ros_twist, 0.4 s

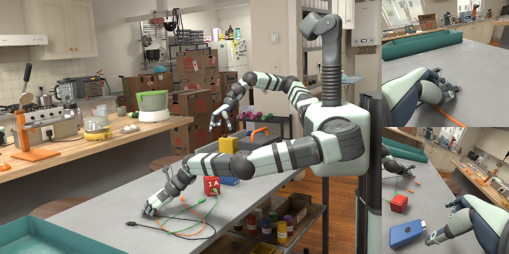R 456 -301 229, -4 36 -93, 100 8 -1, 53, tips 12 -5 105, 12 84 105, 5 36 63, -9 34 55. L 723 68 10, 56 -31 -77, -48 -88 0, 1, tips 15 -31 104, 18 -51 106, 5 -37 55, -8 -34 50. Base. Camera 380 1297 573, 13 -97 -20, -99 -11 -7

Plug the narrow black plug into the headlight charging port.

right_twist: {linear: {x: 0.000, y: 0.000, z: 0.000}, angular: {x: 0.00, y: 0.00, z: 0.00}}
right_gripper: {position: 0.052}
right_thumb: {thumb_x: 0.000, thumb_y: 0.000, thumb_z: 0.000}
right_index: {index_x: 0.000, index_y: 0.000, index_z: 0.000}
right_middle: {middle_x: 0.000, middle_y: 0.000, middle_z: 0.000}
right_ring: {ring_x: 0.000, ring_y: 0.000, ring_z: 0.000}
left_twist: {linear: {x: 0.000, y: 0.001, z: 0.017}, angular: {x: 0.00, y: 0.00, z: 0.00}}
left_gripper: {position: 0.000}
left_thumb: {thumb_x: 0.006, thumb_y: -0.001, thumb_z: -0.001}
left_index: {index_x: 0.001, index_y: 0.006, index_z: -0.006}
left_middle: {middle_x: 0.000, middle_y: -0.003, middle_z: -0.006}
left_ring: {ring_x: 0.000, ring_y: -0.003, ring_z: -0.004}
cmd_vel: {linear: {x: 0.000, y: 0.000}, angular: {z: 0.000}}
